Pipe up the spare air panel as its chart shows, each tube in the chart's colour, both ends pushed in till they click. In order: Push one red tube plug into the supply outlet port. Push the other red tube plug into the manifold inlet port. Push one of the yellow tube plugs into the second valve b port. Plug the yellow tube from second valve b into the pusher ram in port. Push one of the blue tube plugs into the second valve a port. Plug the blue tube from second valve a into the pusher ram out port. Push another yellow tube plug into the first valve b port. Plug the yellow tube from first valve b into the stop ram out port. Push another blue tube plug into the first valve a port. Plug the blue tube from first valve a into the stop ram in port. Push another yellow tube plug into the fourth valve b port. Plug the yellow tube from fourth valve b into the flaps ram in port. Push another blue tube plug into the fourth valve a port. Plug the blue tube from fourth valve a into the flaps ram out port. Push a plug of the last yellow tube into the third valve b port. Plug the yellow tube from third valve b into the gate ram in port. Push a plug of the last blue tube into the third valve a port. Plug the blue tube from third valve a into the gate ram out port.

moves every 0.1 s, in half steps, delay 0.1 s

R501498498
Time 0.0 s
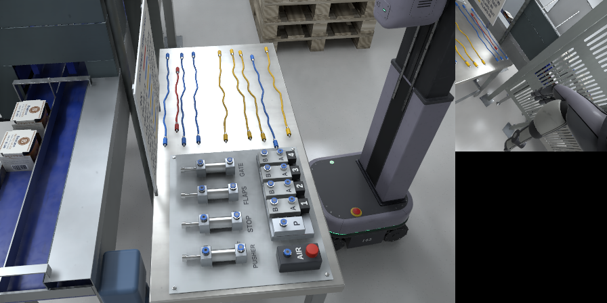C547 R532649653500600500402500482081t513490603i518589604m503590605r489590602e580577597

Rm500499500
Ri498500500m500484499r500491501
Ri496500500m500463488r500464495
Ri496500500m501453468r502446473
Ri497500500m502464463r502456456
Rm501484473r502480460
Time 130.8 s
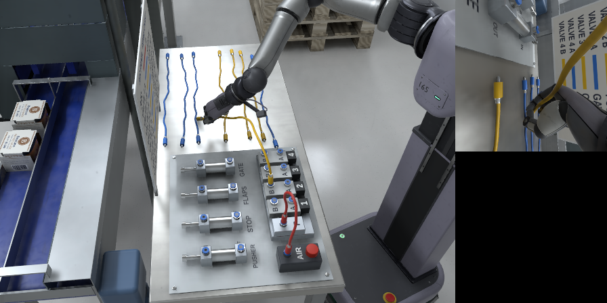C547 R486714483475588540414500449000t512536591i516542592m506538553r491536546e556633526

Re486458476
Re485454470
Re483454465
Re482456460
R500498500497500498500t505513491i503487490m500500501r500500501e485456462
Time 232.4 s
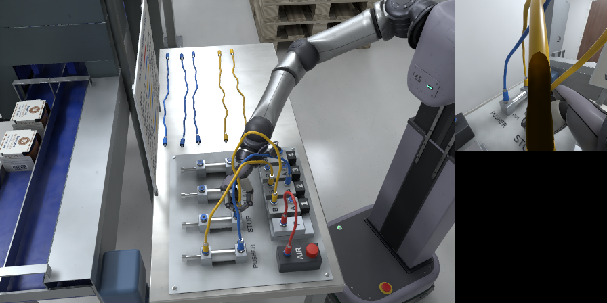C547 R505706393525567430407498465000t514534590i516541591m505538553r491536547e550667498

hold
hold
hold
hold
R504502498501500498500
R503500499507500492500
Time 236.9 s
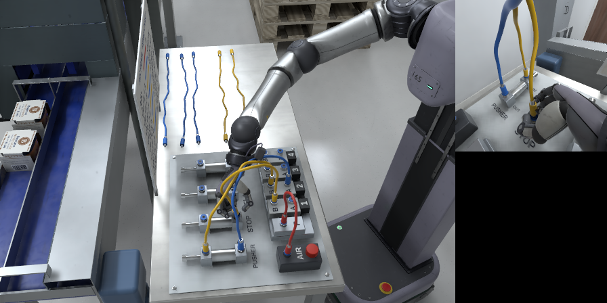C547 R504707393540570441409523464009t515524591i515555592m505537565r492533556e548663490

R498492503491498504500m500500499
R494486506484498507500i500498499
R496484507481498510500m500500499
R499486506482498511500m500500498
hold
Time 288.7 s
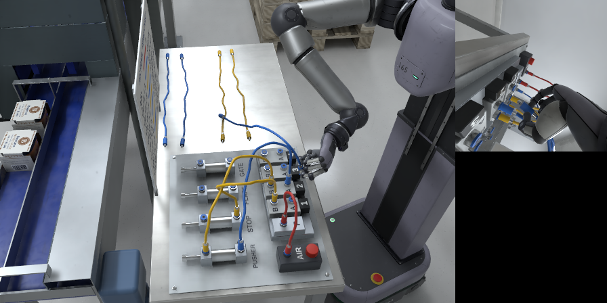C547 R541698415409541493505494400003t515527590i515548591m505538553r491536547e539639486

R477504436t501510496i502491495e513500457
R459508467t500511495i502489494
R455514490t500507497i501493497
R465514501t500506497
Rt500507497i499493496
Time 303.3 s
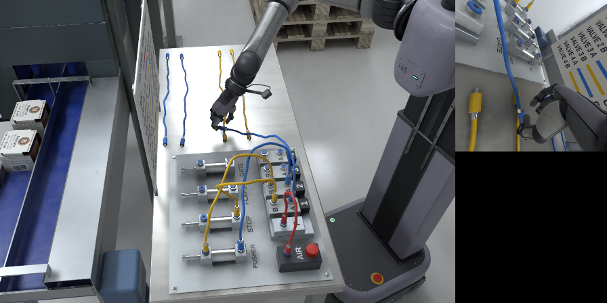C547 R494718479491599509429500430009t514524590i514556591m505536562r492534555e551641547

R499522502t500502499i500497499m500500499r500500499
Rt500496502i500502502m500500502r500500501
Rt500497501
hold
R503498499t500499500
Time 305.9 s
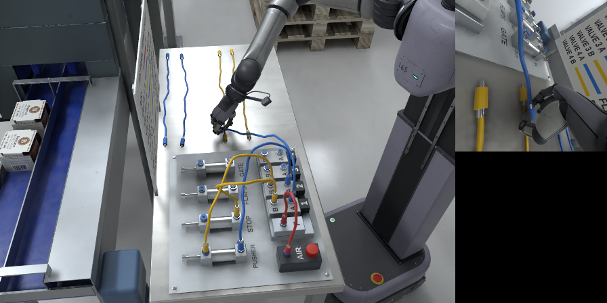C547 R493722480491599510428500431004t515527589i515550592m505537556r492534551e551642546

Rt500498500
Ri500503499m500500501r500500501
Rt500501501m500500503r500500503
R501498498t500501501i500502500m500500505r500500503
Rt500500501r500500503
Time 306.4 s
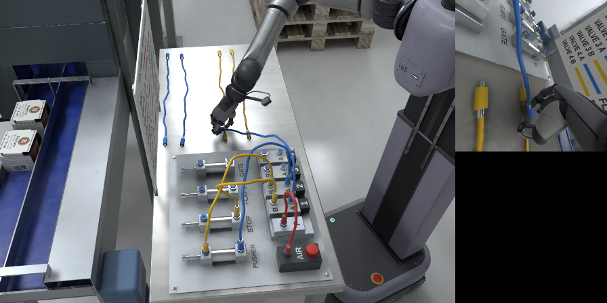C547 R493722480491599510428500431007t515525590i515554591m505536558r492534553e551642546

Rm500500503
hold
Rr500500501
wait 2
Rt500505500i500495500
hold
Rt500504500i501495500
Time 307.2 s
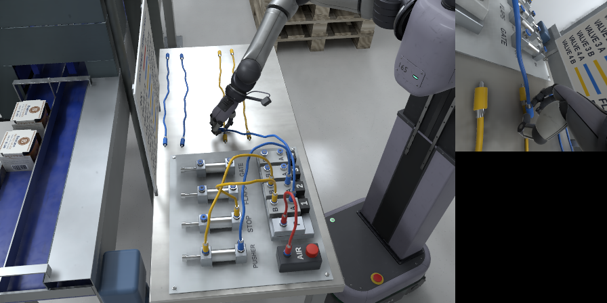C547 R493722480491599510428500431004t514527590i515552592m505536562r492534555e551642546

Rt500498500i500499499
Rt500503497i501494496m500500499r500500499
Rt501510494i502488493m500500497r500500497
Rt502514493i503486492
Rm500500497
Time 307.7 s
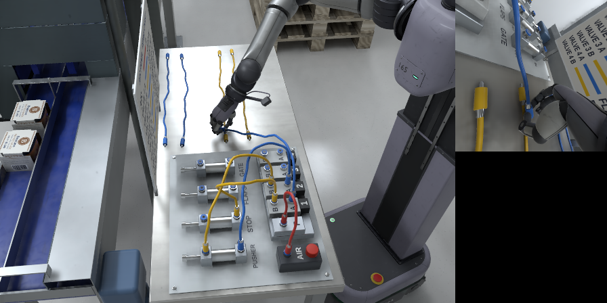C547 R493722480491599510428500431002t515528590i515549591m505536560r492534554e551642546

Rm500500497r500500498
Rr500500498
Rm500500497r500500498
hold
Rm500500498r500500498
hold
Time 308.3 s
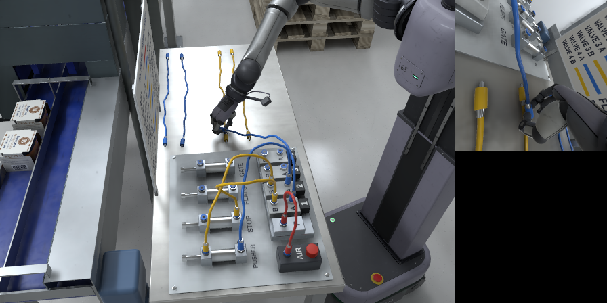C547 R493722480491599510428500431002t515528590i515549591m506536555r492534550e551642546

R501494498m500501498r500500498
R502480497
R500464493496502500500
R497450477485504498500r500501499
R492446458474508497500
R485450434466512494500
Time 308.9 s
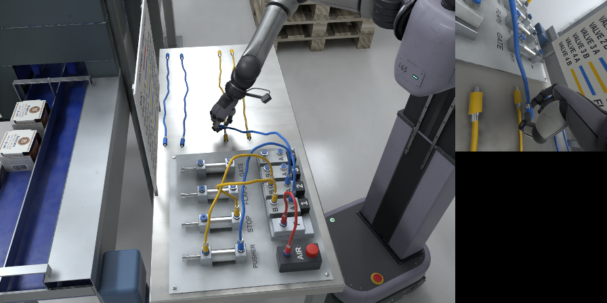C547 R493716478492599506427498432002t515528590i515549591m506537553r492534548e551640547

R482460416461514491500
R477468404457516491500t501514493r500501499
R477472399455518490500e476524458
R476474397456520489500e476530454
R478476398457522487500
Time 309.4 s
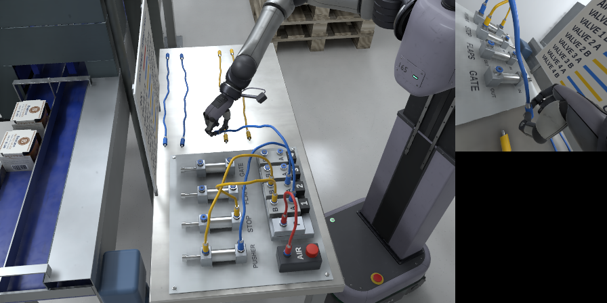C547 R489709460497598479420485442002t514528590i515549592m506537553r492536547e546643540

R477476395457522487500
R477476395459524488500
R477476395460524486500t502511494i503488493
R478476398460524486500t502513493i503487492
R479478396461526484500t502511494i503488493
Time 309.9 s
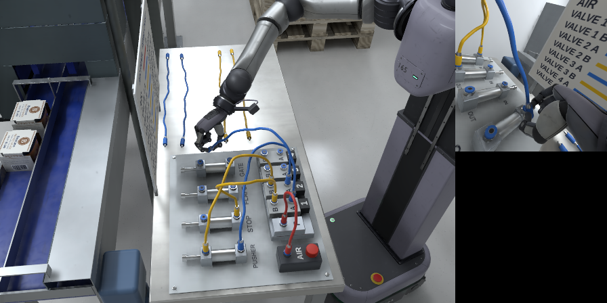C547 R484704438501588452410480461002t514528590i515549592m506537553r492536547e542650528

R482480395462526483500t502513494i503487492e496558426
R487484394464528482500t502513493i503486491
R493490392465528480500
R498494386465522477500
R504498380466516476500
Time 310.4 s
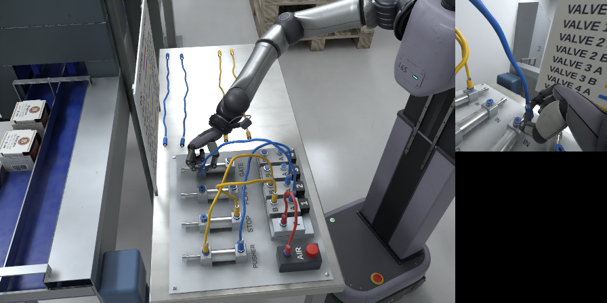C547 R481701416501573431403485483002t514528590i516549592m506537553r492536547e542660512

R507502384470508476500
R508506394475504479500
R508514417483502486500e512510415
R508520442
R505518468
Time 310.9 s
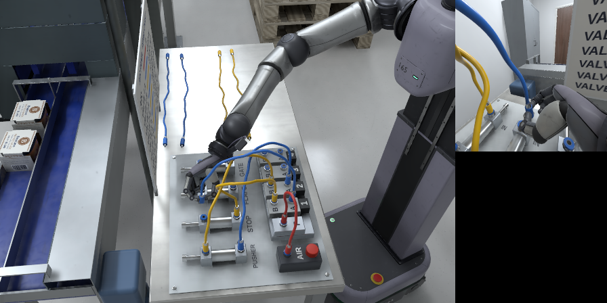C547 R482702395507558419401497489002t514528590i516549592m506537553r492536547e544663493

R503510486
Rt502511494i502488492
Rt501507497i501492495m500501499r499501500
Rt501505498i501493496
hold
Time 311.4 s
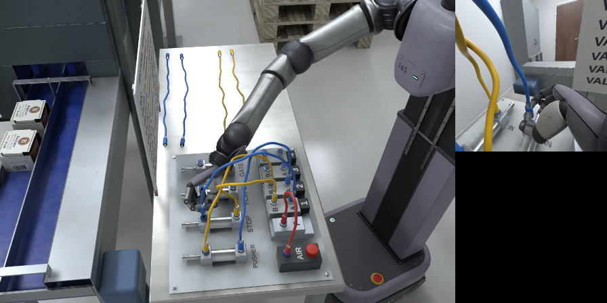C547 R482704392507558419401498490003t514528590i515549592m505538552r491536547e544664491

R503502499499500502500
R503512499496500500500
R503516499
R503516499496500500500
R503512499t501506497
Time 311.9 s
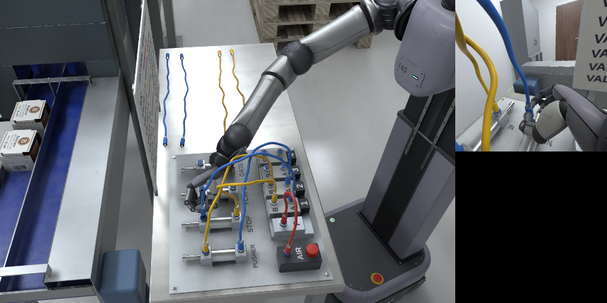C547 R482706392507556418401498490003t514528590i516549592m505538552r491537547e545665490

R503512499t501507497i501492496
R500514500
R500518500
R500518500t501508497i502491495
Rt501510496i502490494
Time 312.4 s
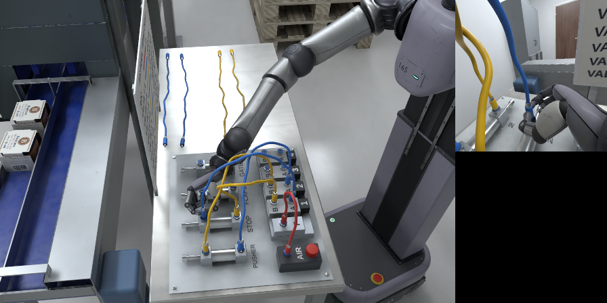C547 R482708392507555417401497490003t515528590i515549592m505538552r491537547e546665489

Rt500511495i502489493
Rt500512494i502488492
R503510499t500513494i502487492
hold
hold
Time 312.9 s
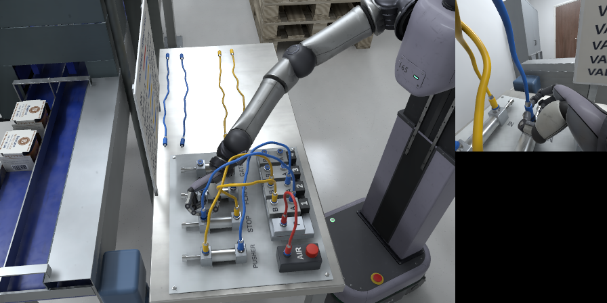C547 R482708392507555417401497490003t516528589i517548591m505538552r491537547e546665488

hold
R503504499t500510496i501490495
R503500499500500500500t500504499i500496499
Rt500499500i500501500
R501500498t500498500i500502500
R503492499498500499500t500496500i500503499
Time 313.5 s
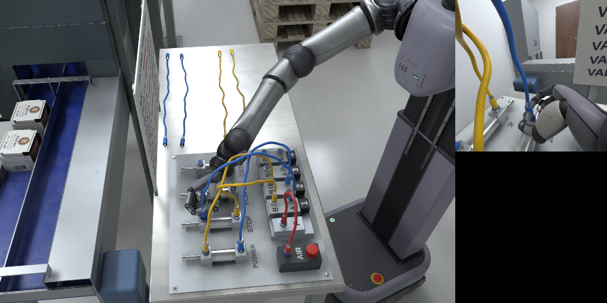C547 R482708392507555417401497490004t516527590i516549592m505538552r491537547e546665489

R504480498498500496500
R504470500i500502500
R506468501498500496500t499500500i499503500m500499504r500498503
Ri499502501m500498506r501497505
R504486500t499500501i499502501m500500506r501498506
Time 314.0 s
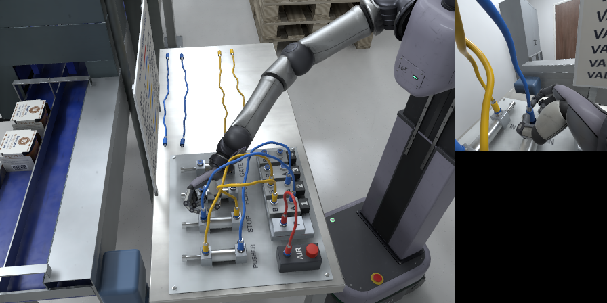C547 R483705392508554416401499490009t515524590i516553591m505538554r491535548e545664491

R503494499498500499500m500500505r500499505
Rm500500504r500500504
Rm500499503
Rm500500502
hold
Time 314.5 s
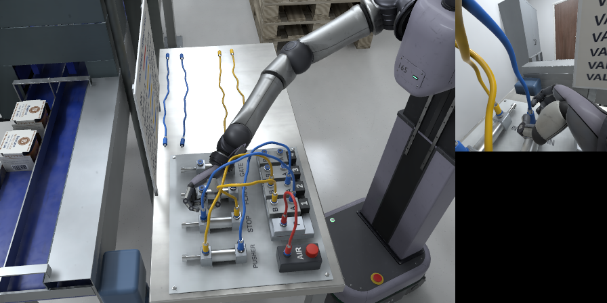C547 R483704392509553416401500490009t515524591i515554592m505537562r492534555e544664491

Rm500500501
R502496501t500505500i500495500
R499496502
R498496503i500495500
Ri501495500
Ri501495500
Rt500497500i501495500
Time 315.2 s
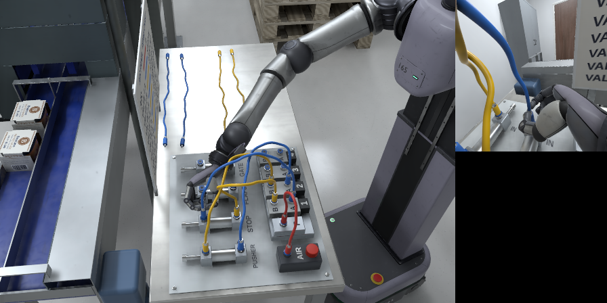C547 R482703393509553416401500490001t515529591i515548592m506537562r492534555e544663492

Rt500500499i500497499
Rt501506497i501494496m500500498r500500499
R502498497t501510496i502492495m500500497r500500497
Rt501510496i502491495
R502500497m500500497
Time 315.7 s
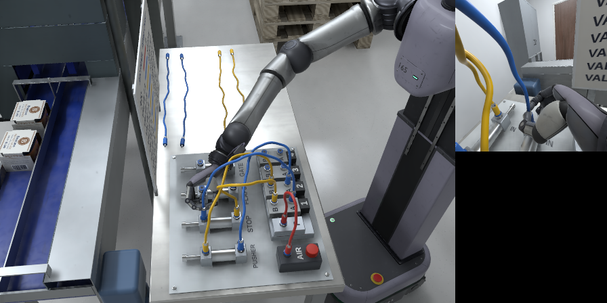C547 R482704393509553416401500490000t515529590i519545592m506537560r492534553e544663491

R501504498t501510496m500500497r500500498
R503510499r500500498
R502516501t501509496m500500497r500500498
R502522504t501510495i502491494r500500498
R502526504m500500498r500500498
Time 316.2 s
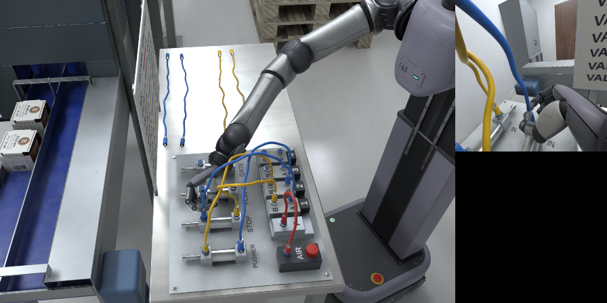C547 R482704392508552415401499490000t515529590i516545592m506537556r492534550e544663490

R502530504t501510496m500500498r500501498
R502532501i502491495
R502532501
Rm500501499r500501499
hold
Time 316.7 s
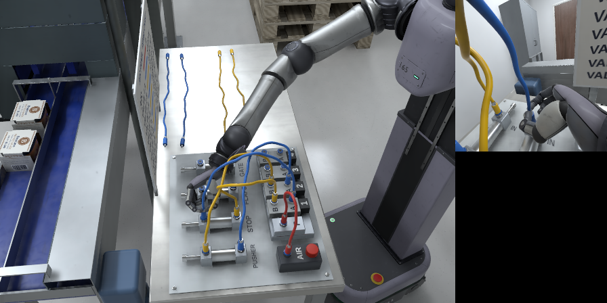C547 R483705392508552415401499489000t515529590i516545591m506537554r492535548e545664490

hold
R501512503
R500498500e500504507
R500492500e499502509
R500490500e499502506
R502490501e500500504
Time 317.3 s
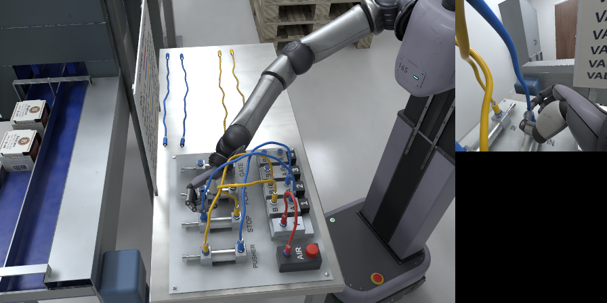C547 R482705392509553416401500490000t515529590i516545592m506538553r492536547e544664491

Rt501507497i502493496r500501499e498498503
R503492499500500500500t501505498i501495497
Rr499500500
Rr500499501
Rt501505498m500500501
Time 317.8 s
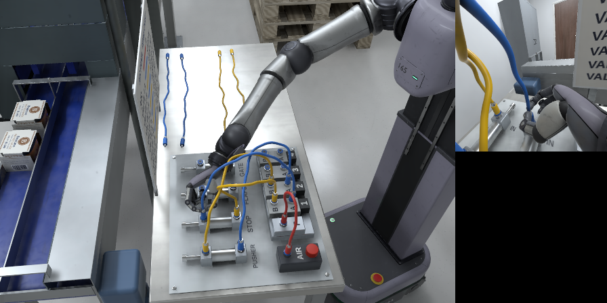C547 R482704392509553416401500490000t514529591i516546592m506538553r491536547e544664491

Rt501504498i501496497r500500501
R503498499t501499500i500502499m500500502r500499504
R503500499t501494501i499510499m500499505r500498506
Rt500492500i498512499m500500505r500498507
R504506500497498498500t500493500m500500505
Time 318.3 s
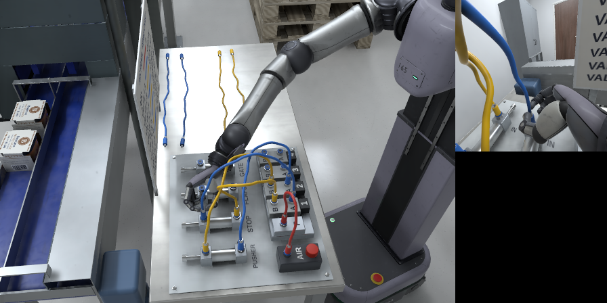C547 R482704392509553416401500490008t514525591i515554591m506537558r491534553e544663491

R507504500486492497500m500500505
R504502509479488497500i500501500
R495500532474488497500
R488500558478490499500
R487500578483494497500e481464549
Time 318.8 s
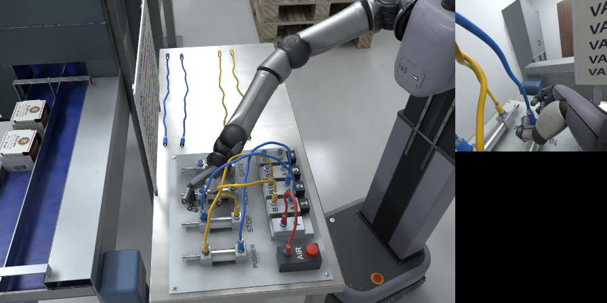C547 R482704395515542410401500483014t514521591i514558591m506537563r491533555e541657491

R495500589494496499500
R504498597507498500500
R516498601515500502500
R530496600520502502500
R539494601523502504500
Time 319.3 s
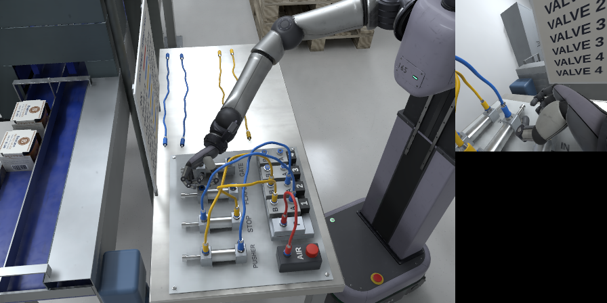C547 R482705414516544412401501483014t514521591i514558591m506537563r491533555e539655510

R546490609525502505500
R548488622528502507500
R555494626531504506500
R561502623531504506500
R568510618532504505500
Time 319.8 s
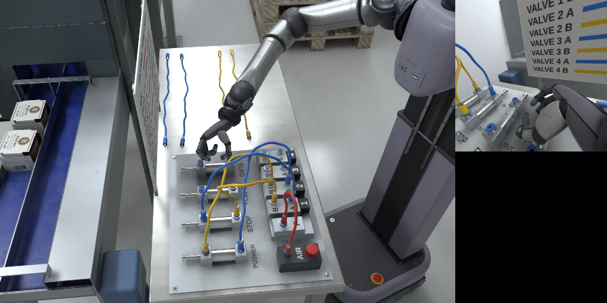C547 R492705439512561422401501485014t514521591i514558591m506537563r491534555e550661537

R572516615530502504500
R571516617530502504500
R567512619530504504500
R562508621530504504500
R558506621530504504500
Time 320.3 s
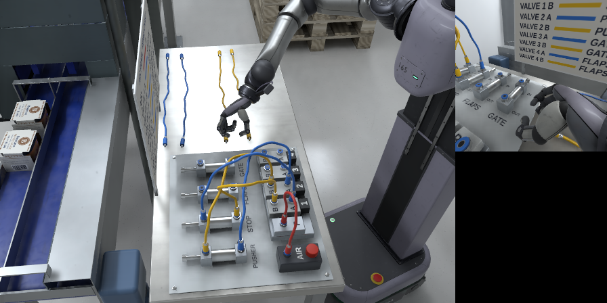C547 R505708463507577436401500488014t514521591i514558591m506537563r491534555e561651555

R551510608529502503500
R544516592525502501500
R534528557518502501500
R523538525512502500500
R512534503507500500500
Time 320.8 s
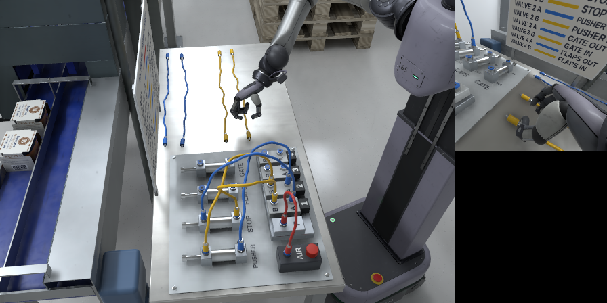C547 R513712481505586449400500490014t514521591i514558591m506537563r491534555e568642563

hold
hold
hold
hold
R501508487t500502500i500498500
R500520477500498500500t500503499i500498499m500500499
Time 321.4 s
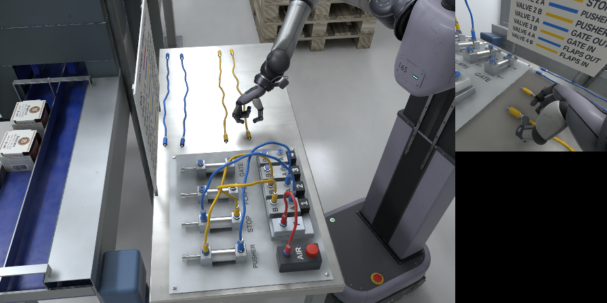C547 R513715480505587450401500490014t514521591i514558591m506537563r491534555e568644562

R499532469t500502500i500498500m499500500e487538483
R501540470t500502499m500500499
R500540479502498501500t500504499i500496499m500500498r500500498
R501534487t500500499i500499500m500499500r501500500
R501522494t500499500i500501500m500500501r500500501
